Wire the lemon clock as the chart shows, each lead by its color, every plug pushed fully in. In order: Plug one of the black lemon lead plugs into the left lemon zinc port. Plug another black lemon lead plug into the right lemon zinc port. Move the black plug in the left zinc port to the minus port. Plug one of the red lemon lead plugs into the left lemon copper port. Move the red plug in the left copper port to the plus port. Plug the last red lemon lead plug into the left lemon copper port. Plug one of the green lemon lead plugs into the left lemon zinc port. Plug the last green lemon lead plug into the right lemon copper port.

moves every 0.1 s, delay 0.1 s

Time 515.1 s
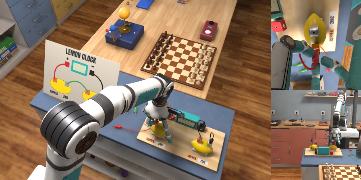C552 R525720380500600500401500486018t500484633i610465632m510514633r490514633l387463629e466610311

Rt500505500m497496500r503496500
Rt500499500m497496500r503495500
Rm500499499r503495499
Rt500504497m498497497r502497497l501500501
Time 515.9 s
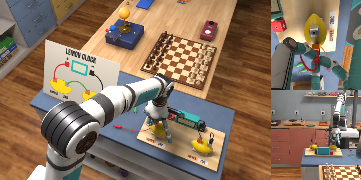C552 R525720380500600500401500486008t500488632i608465633m507510632r494509632l391464633e466610311

Ri494502505l506502505
Rt500512491i495502503m494491492r506491492l506502505
Rt500513489i497501502m493489491r507490491
Rt500514487m492488489r507489489
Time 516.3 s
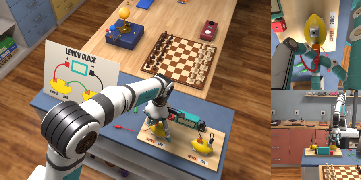C552 R525720380500600500401500486008t500488633i600467640m507510632r494509632l398467639e466610311

R500497499i495502503
R500494499i495501503
R499490499
R500486499i497501502
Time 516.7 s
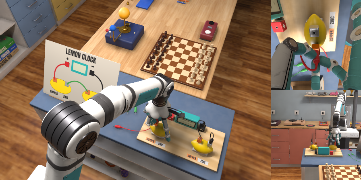C552 R525719380500600500401500486007t500488633i596469642m507510632r493509632l400467640e466610310

R501482500500502500500
R502483502500505500500
R504490504500513500500
R506496504501523500500
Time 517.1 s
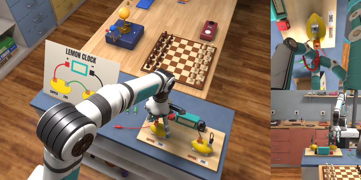C552 R526712381500600500400500496007t500488632i594469643m507510632r493509632l400467640e465609309

R507499505501531500500
R507500505500535500500
R506501505500537500500
R506501504501538500500
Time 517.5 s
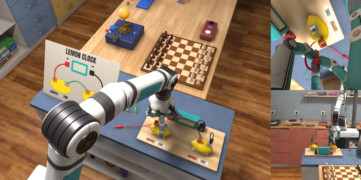C552 R528712383500600500407500538007t500488632i594469644m507510632r493509632l400467640e467610311

R505501504501539500500
R505501504500539500500
R505501504500539500500
R505502503500539500500
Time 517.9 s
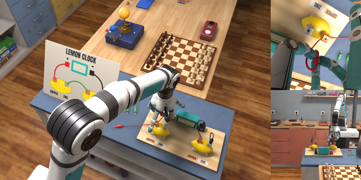C552 R531713385501600501449500586007t500488632i594469644m507510632r493509632l400467640e469612313

R505502503501539500500
R504501504501539500500m493488490r508490490
R504501503501539501500
R504502503500539501500
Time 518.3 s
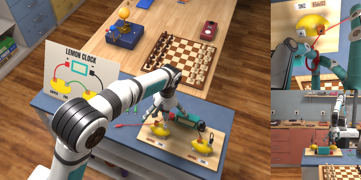C552 R533714387501600501505499600007t500488632i594469644m507510632r493509632l400467640e471613315

R505501503500539500500
R504501504501539500500
R504501503501539500500
R504502502500539500500
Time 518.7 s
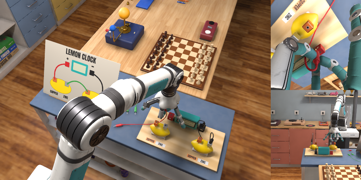C552 R535715389501600501560499580007t500488632i594469644m507510632r493509632l400467640e473614317

R504502503500539501500
R504501503501539501500
R504501503501538500500
R504501503500538500500
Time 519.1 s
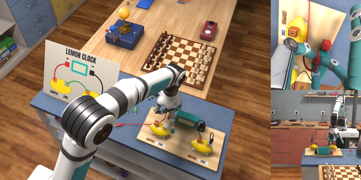C552 R536716390500600501591499541007t500488632i594469644m507510632r493509632l400467640e474615318

R504502503500539500500
R504502503500539500500
R504502503501539500500
R504502503501539500500
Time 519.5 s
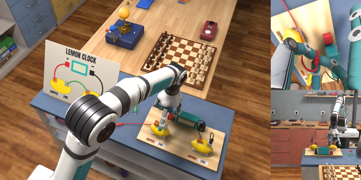C552 R538717392501600500599500484007t500488632i594469644m507510632r494509632l400467640e475617320

R504502502500539500500
R504502503500539500500
R504502503501539500500
R504502503501539500500
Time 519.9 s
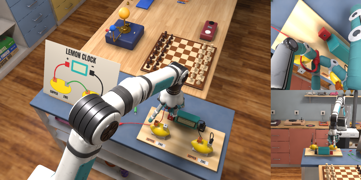C552 R540719394501600501569500427007t500488632i594469644m507510632r494509632l400467640e477618322

R504503503500539500500
R504503504500539501500
R505503504501539500500
R505504504500538500500
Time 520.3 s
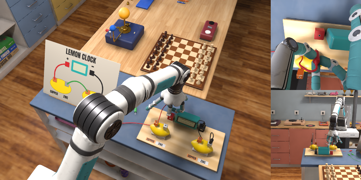C552 R542720396500600501517501401007t500488632i594469644m507510632r494509632l400467640e479620324

R505505504500536500500
R505506504500534500500
R504507503500527500500
R504509503500520500500
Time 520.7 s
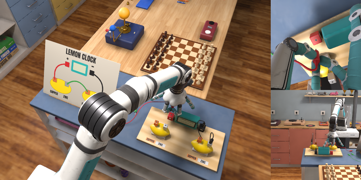C552 R545723398500600500469500405007t500488632i594469644m507510632r494509632l400467640e482623327

R503512502500511500500
R501514500
R500508499
hold
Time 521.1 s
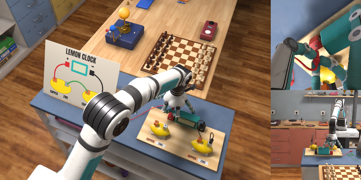C552 R545728398500600500459500409007t500488632i594469644m507510632r494509632l400467640e483625328

R499499499
hold
R500500499
R500501499
R500504499
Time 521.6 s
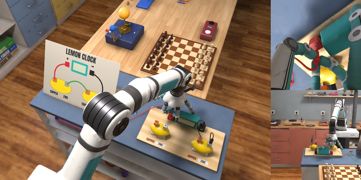C552 R545729398500600500460500408007t500488632i594469644m507510632r494509632l400467640e483625328

R500505499
R500505500
R500504500
R500504499
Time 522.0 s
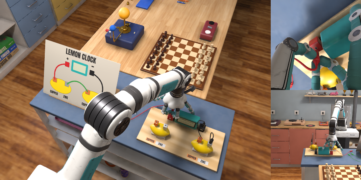C552 R545731398500600500460500408007t500488632i594469644m507510632r494509632l400467640e484626329

R499504499
R499505499
R500506499
R500507499
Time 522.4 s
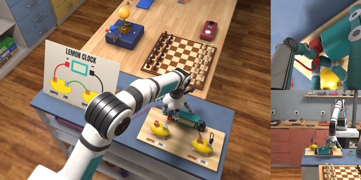C552 R545733398500600500460500408007t500488632i594469644m507510632r494509632l400467640e484626329

R499508499
R499507499
R499509499
R500511499
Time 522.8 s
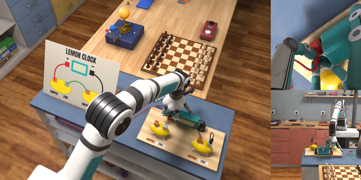C552 R545734398501600500460500408008t500488632i594469644m508510632r494509632l400467640e485627330

R500511499m493488490r507490491
R500510499
R499511499t500514489m491489490r508489490
R499512499500501501500
